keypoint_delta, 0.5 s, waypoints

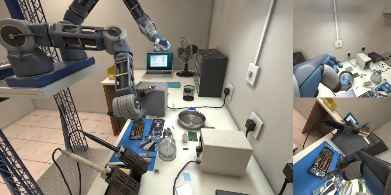R -62 417 548, -1 99 11, 36 -10 93, 0, tips 14 35 103, 20 46 105, 3 48 105, -9 32 49. L 71 127 786, -14 71 -69, -98 0 20, 14, tips 14 -21 91, 14 -58 92, 5 -36 62, -9 -34 55. Camera 516, -3 45 89, 100 6 0

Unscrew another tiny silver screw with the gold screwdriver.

R511501509497500488459500483t498512495i498492497m501490495r500500500 L500500500496500501504500499t500500500i501500500m500500500r500500499
